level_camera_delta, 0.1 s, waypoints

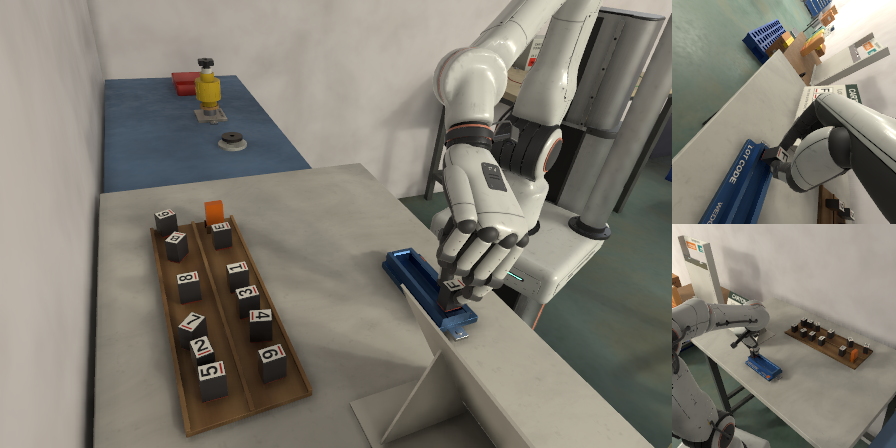R 202 406 483, -25 96 -11, 37 -1 -93, 5, tips 21 48 176, 22 85 177, 10 64 89, -15 61 79, -31 60 72. Base. Camera 1316, 4 54 84, 100 -7 0

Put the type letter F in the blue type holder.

R500510500500500500495t502522492i503479492m500500500r500500500l501499501 B500501500
